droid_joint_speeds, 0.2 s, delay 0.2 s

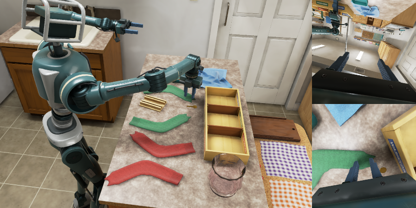R joints 104 29 -115 58 -70 82 -6, 602 -256 25, 0 0 -100, 51 -86 0, 32. L joints 136 68 -136 115 -121 -11 -137, 536 190 250, 69 -73 -1, 73 69 1, 85. Torso joints 475. Base. Camera -170 -1175 900, 41 67 -62, 86 -51 1

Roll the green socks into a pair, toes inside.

[0.00, 0.00, 0.00, 0.00, 0.00, 0.00, -0.03, 0.71, 0.00, 0.00, 0.00, 0.00, 0.00, 0.00, 0.00, 0.23, 0.000, 0.000, 0.000, 0.00]
